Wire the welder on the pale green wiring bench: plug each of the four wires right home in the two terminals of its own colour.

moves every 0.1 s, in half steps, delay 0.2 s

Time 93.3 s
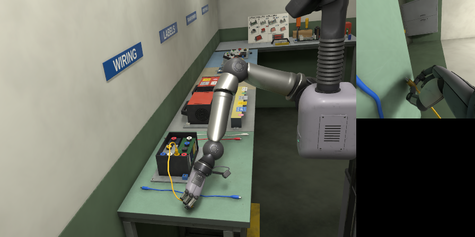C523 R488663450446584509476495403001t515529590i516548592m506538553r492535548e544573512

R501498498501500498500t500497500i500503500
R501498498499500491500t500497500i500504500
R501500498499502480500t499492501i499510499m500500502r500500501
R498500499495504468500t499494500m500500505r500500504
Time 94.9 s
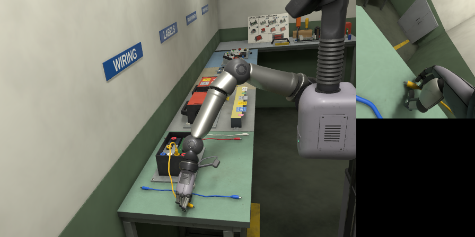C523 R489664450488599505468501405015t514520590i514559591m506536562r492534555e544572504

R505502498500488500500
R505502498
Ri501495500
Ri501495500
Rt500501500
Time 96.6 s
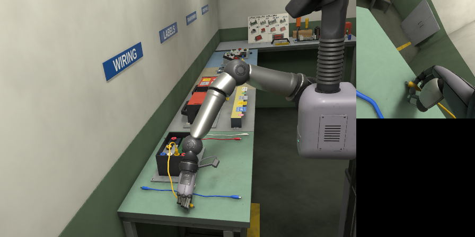C523 R490665450488599504473500404001t515528590i516546591m506537557r492534552e543573505

Rm500500498r500500498
hold
Rm500501498r500501498
hold
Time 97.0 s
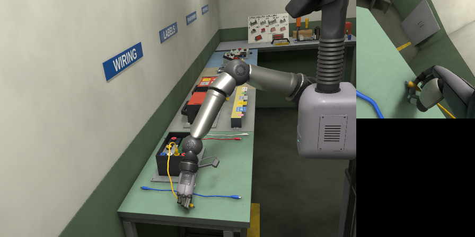C523 R490665450488599504473500404001t515528590i516546591m506537554r492534549e543573505

Rt502516491
R504492500501500503500t502520488i504483487r500501499
R506480502500498504500i504482487
R509462506503498510500t503521487i505481486r500501499
R513446510503498514500
R518426520506498522500
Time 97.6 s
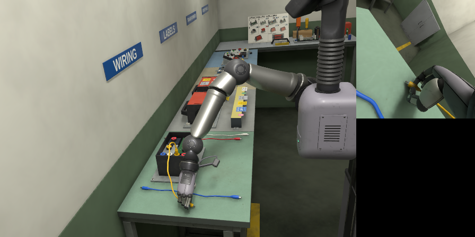C523 R490663450486599504474500404001t514528590i516546591m506538553r492535547e544570506

R522412537508498529500
R525406557511496539500
R525410579512496546500
R524414591512494550500
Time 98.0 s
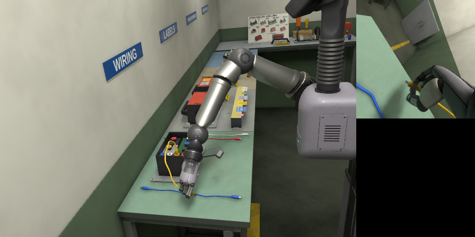C523 R492654453476597507474500403001t514529590i516546591m506538553r492536547e549562509

R523418599512494552500
R519428604512492552500
R517440610511490549500
R511458618510488545500e572526638
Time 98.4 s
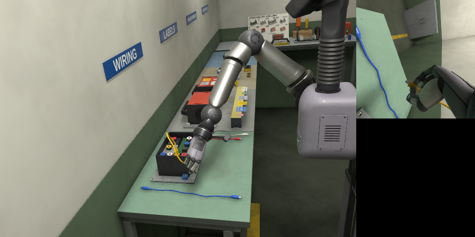C523 R495637469448584512478500403001t514529590i516546591m506538553r492536547e564549527

R507474625508486540500e572556649
R499488629505482536500e575586652
R490496629504478534500
R468500619503472531500
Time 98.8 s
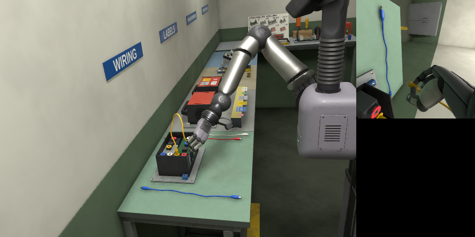C523 R496630486429570512484500401001t514529590i516546591m506538553r492536547e573553544

R442502608503466529500
R419508597502462527500
R407512588502462522500e477646530
R415522569498464521500e458614503
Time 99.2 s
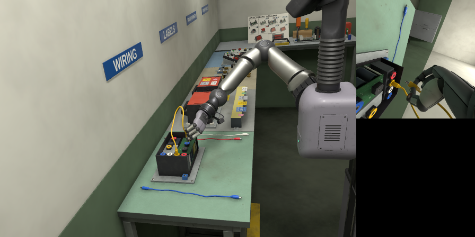C523 R490629506416554498502500400001t514529590i516546591m506538553r492536547e583581568

R429530543495468517500
R452534518496476516500
R470530505497484512500
R486520499499490508500
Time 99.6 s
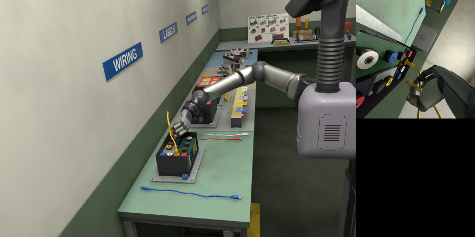C523 R476633517413545480522500402001t514529590i516546591m506538553r492536547e576597568

R494510498499496504500
hold
hold
hold
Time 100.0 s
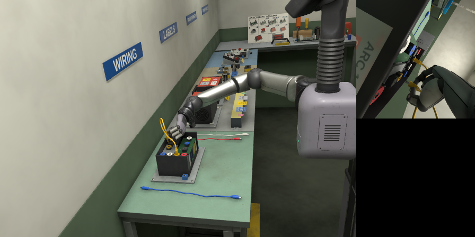C523 R473636517412541475528500404001t514529590i516546591m506538553r492536547e574600566

hold
hold
R500498496
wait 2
R501498496
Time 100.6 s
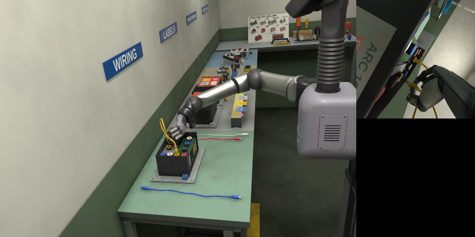C523 R473636517412541475527500404001t514529590i516546591m506538553r492536547e574600566

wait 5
R500504500498500499500
R497510501494500500500
R498514499
R499514497
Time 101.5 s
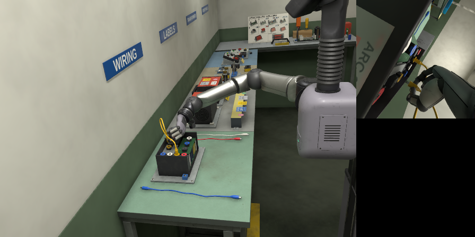C523 R473636517412541475527500404001t514529590i516546591m506538553r492536547e574601566

R499510497
R501510498
R503508499
R504506501
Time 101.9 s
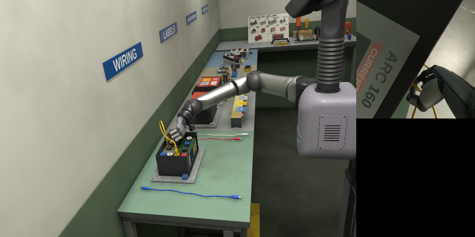C523 R473638517412540474527497404001t514529590i516546591m506538553r492536547e573602566

R504504501
R502506501501500498500
R500506500501500492500
R500504500501500486500
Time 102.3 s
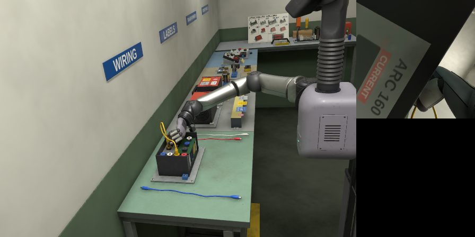C523 R473639517412540474527497404001t514529590i516546592m506538553r492536547e574603566

R500502500501498477500
R502504501501498475500
R501506503501498481500
R502510501
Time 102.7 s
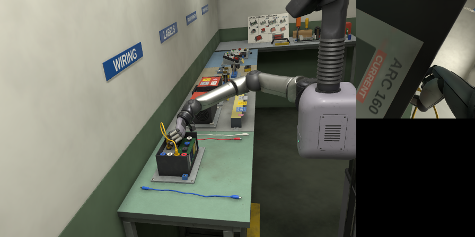C523 R473640517416547473528495404001t514529590i515547592m506538553r492536547e571600565

R502510501500500494500
R502510501
hold
hold
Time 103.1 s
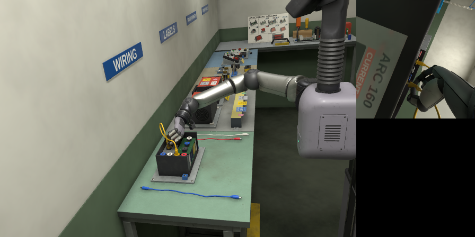C523 R473640517419552473528493404001t513529590i515547592m506538553r492536547e570599564

R505510504495500513500t505524483i505478482
R507512505489500523500t506525481i506477480
R506514507489500523500
R503516508492500514500
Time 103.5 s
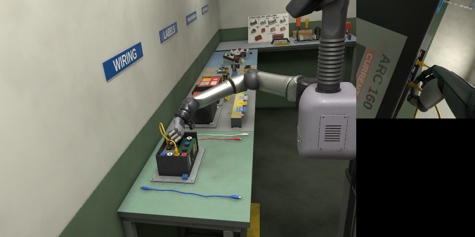C523 R473640517418549472528493404000t513529590i515547592m506538553r492536547e572602565

R500518506
R499522508497500501500
R499526508
R498528510
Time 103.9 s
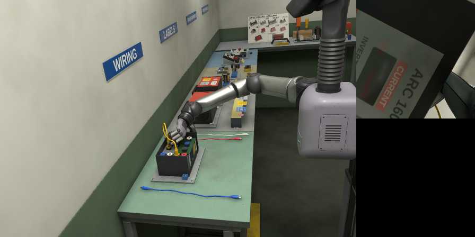C523 R473641517414540470529491405000t513530590i515547592m506538553r492536547e573605566

R496530509
R496532509499502497500
hold
Rt507523483i506475478
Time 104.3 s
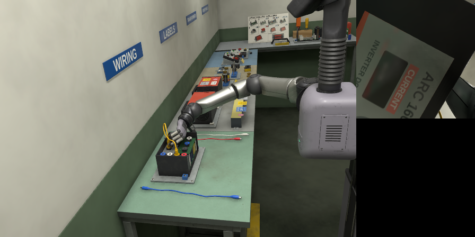C523 R473641518414540469529489405000t512531589i515548592m506538553r492536547e573606565

R496528509
hold
hold
hold
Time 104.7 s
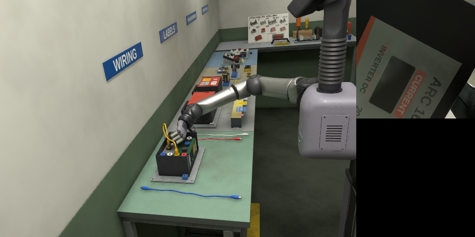C523 R473643518414540469529488405000t510531589i515549592m506538553r492536547e573607565

hold
R499514508t508519487i506477482
R499510504t507517489i505478484
R499506502500500500500t507516490i505480486
R499504502t506515491i504481487
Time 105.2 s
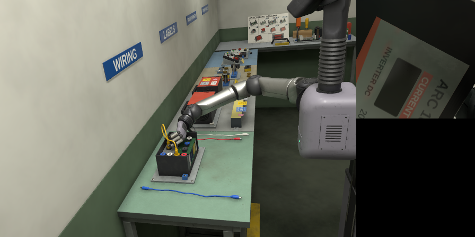C523 R473643517414540469529488405000t510531589i515548592m506538553r492536547e573607565

R499504502t506514491i504482488
Rt506514492i504483489
hold
Rt505513493
Ri504484490
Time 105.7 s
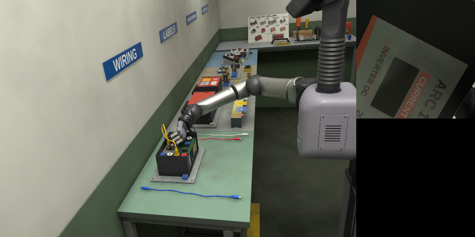C523 R473643517414540469529488405000t511530590i515548592m506538553r492536547e573607565

hold
R498500499
hold
hold
hold
R499500497
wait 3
R499504502t502510495i502489494
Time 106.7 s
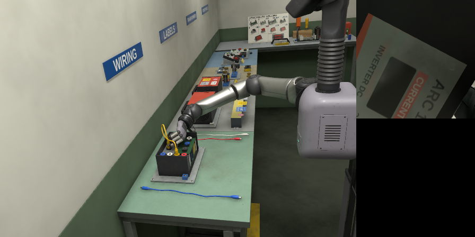C523 R473642517414540469529488405000t512529590i515547592m506538553r492536547e573606565

R499506504t501503499i501497499
R499508504t500499500i500501500
Rt500497500i498502499
R499504502501500496500t500496500i499502499
R498494499506498491500t500495500i499503499
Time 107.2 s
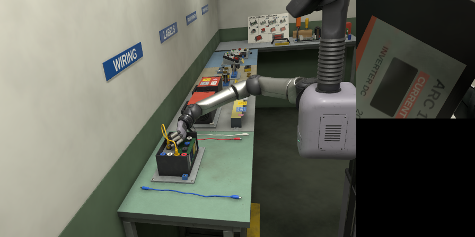C523 R473643518414540469529488405003t512529590i515550593m506538553r492536547e573607565

R500482496510498480500t501497500i499504499m500499504r500499504
R499472491514496469500t502499501m500500505
R500468489517496464500m500500506r500499504
R499468491517496462500t502500501i500499500m500500505r500499505
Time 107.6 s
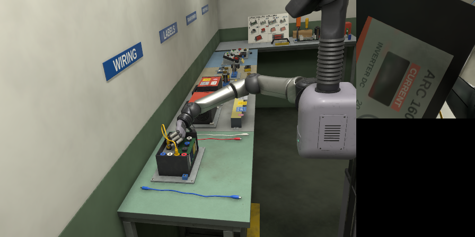C523 R473642517418549470529490405009t512525590i515555592m506537556r492535550e571602565

R501472492514498469500i500499500m499500504
R500478496511498477500t501500500m499500503r500499504
R501486496508500486500r500500502
hold
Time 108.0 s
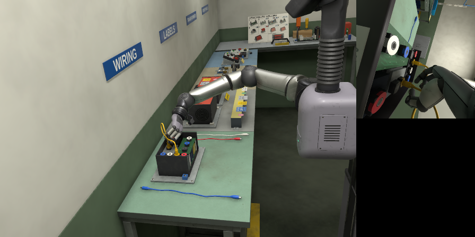C523 R473638517429565473529492405009t514525591i515554592m505537561r492534554e567594561

hold
hold
hold
Rt500504500i500495500
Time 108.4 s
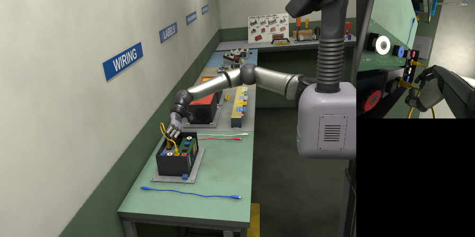C523 R473637517431568475528493404009t514525591i515554592m505537562r492534556e566592561

hold
R501498496t500504500i501495500
Ri501495500
Ri500495500
Rt500503500i500495500
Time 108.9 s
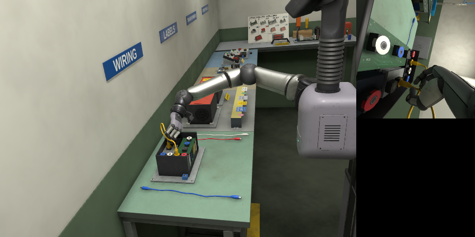C523 R473637517431568475528493404003t514528591i515549592m505537562r492534556e566592561

Rt500504499i500495499
Rt500505499i501495499
Ri501495499
Rt501500500i501495499
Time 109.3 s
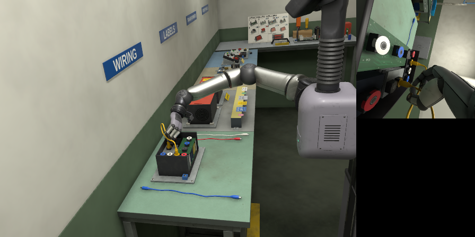C523 R473637517431568475528493404000t514530591i516544592m505537562r492534556e566592561

Rt500501499i500499499
Rt501508496i501494496m500500499r500500499
Rt502512494i502491493m500500497r500500497
hold
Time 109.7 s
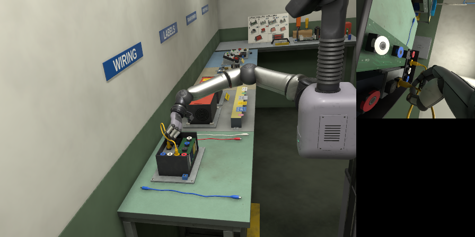C523 R473637516431568475528493404000t514529591i516543592m505537562r492534556e566592561

Rm500500497
Rt501512494m500500497r500500498
R501500498i502490493r500500498
R501504498m500500497r500500498
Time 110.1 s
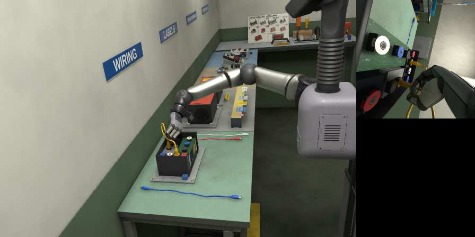C523 R473637516431568475528493404000t514530591i516543592m505537558r492534552e566592561

R500508500t502513493r500500498
R500512500t502514493i503489492m500500498r500500498
R499516502t502515492i503487491m500500498r500500498
R499518502t502516490i503486489r500501498
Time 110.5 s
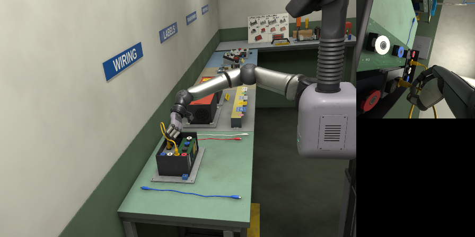C523 R473637517431568474528493404000t514530591i516543592m505537555r492534550e566592561

R499522504t503517489i504485488m500501498
R499526504r500501499
Rr500501499
R499526504t503517490
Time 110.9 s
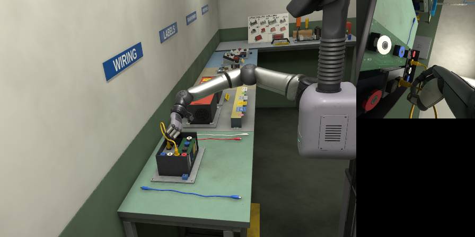C523 R473637517430567474528493404000t514530591i516544592m505538553r492535548e566593561

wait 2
R499518502
R500512500
R501504498
R501500498
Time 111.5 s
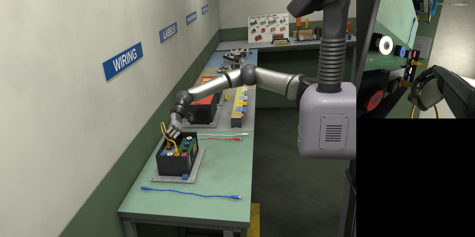C523 R473638517431567474528493404000t513531590i516544592m505538553r492536547e566593561

R501498498
hold
hold
hold
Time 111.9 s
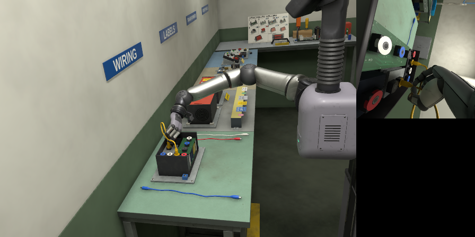C523 R473638517431568475528493404000t513531590i516544592m505538553r492536547e566592561

Rt503514492i503486490m500500501
Rt502505497i501496495m500498503r500499503
Rt501494500i499509499m500500505r500498506
Rt501490500i498513499m500499505r500498506
R501498496t501488501i498514500m500500504r500499505
Rt501493501i499508501m500500502r500500503
Rt500498500m500500504
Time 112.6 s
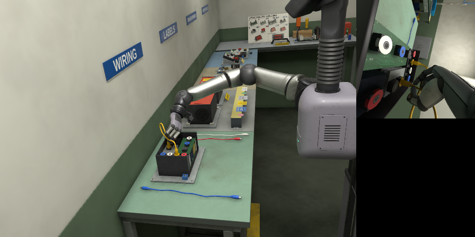C523 R473638517431568475528493404008t514525590i515553591m505537558r492534553e566592561

Ri500500501
Ri500499500
hold
hold
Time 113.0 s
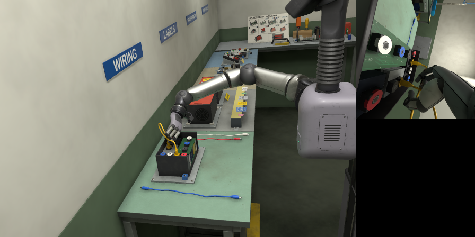C523 R473638517431568475528493404014t514521590i514558592m505537562r492534555e566592561

R511488500
R522474504
R539454511
R553438512501500496500
R571422494506500485500
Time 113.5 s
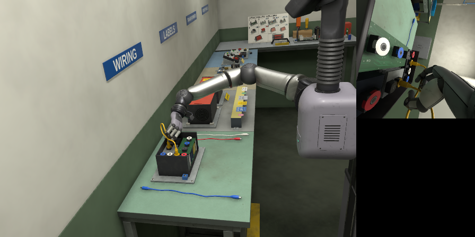C523 R475636517431568475528493404014t514521590i514558592m505537562r492534555e569590562

R584414467509500471500
R588418434515502456500
R585432411519504445500
R580458396520508437500
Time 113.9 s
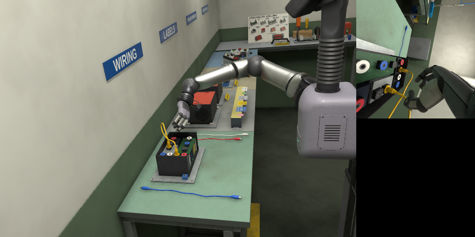C523 R486623516437575477528493404014t514521590i514558592m505537562r492534555e576580565

R576484390519514435500
R573514385517518436500
R571538384514522437500
R570560383511526440500
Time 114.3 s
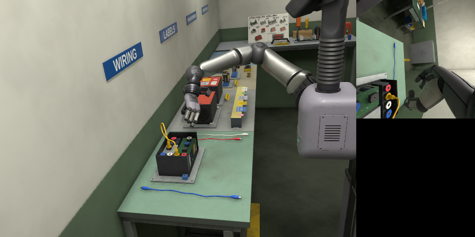C523 R500618500465593488521496402014t514521590i514558592m505537562r492534555e573567556

R566576386509530439500
R564588392506532440500
R562594398504534441500
R558598402499534442500
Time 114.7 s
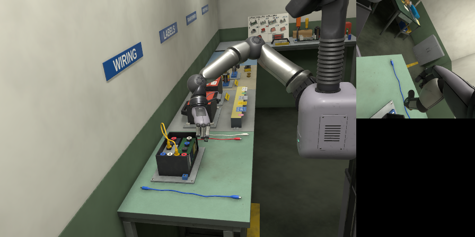C523 R512628482498600497505497400014t514521590i514558592m505537562r492534555e565562546

R553600409497534443500
R550602417493534446500
R544604427492532450500
R536596441492526460500
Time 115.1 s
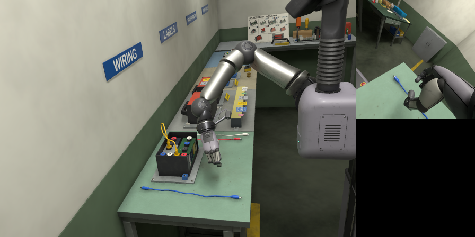C523 R523644466530595495486499401014t514521590i514558592m505537562r492534555e554568537

R528586457494520472500
R517566472496512483500
R510548485
R505528493
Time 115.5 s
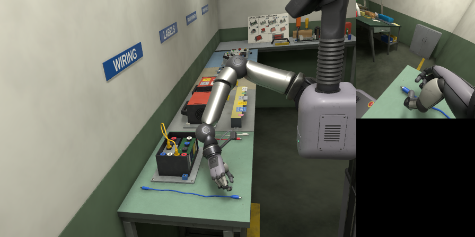C523 R529659457549586486471500404014t514521590i514558592m505537562r492534555e547579533

hold
hold
hold
hold
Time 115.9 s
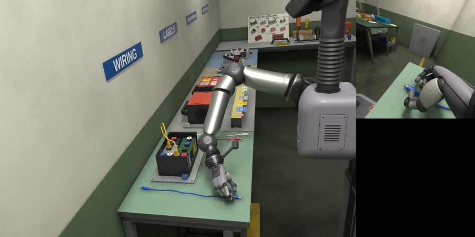C523 R530664456551585484470500405014t514521590i514558592m505537562r492534555e546582533

hold
hold
R500500500
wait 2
R501508498
R501514498
R501518498
R501516498
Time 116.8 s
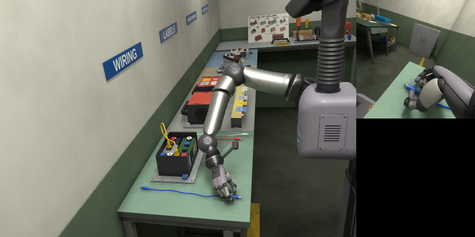C523 R530665456551585484470500405014t514521590i514558592m505537562r492534555e546583533

R500512500
hold
hold
R501500498
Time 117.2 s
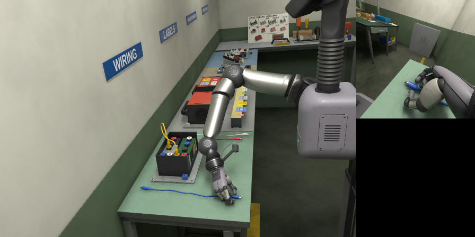C523 R529667456551585484470500405014t514521590i514558591m505537562r492534555e545585533

Rt500501500
hold
Rt501505500i501495500
hold
Rt500504500
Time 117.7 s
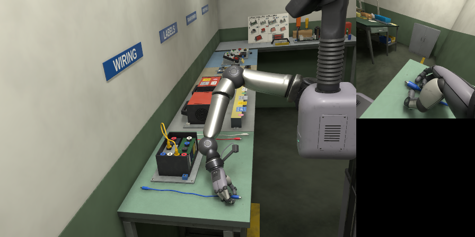C523 R529667456551585484470500405012t514522590i514557591m505537562r492534555e545585533

Ri500495500
Ri500495500
Rt500502500i500495500
Rt500502500i501495500
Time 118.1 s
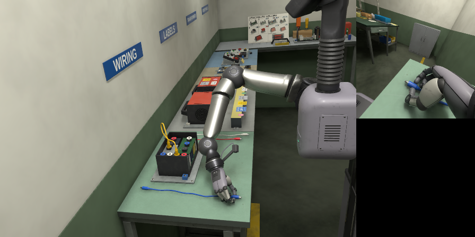C523 R529667456551585484470500405005t515526590i515551592m505537562r492534555e545585533

Rt500499500i500499500
Rt500505498i501494497m500500499r500500499
Rt501512494i502488493m500500497r500500498
Rt502514493i503487492
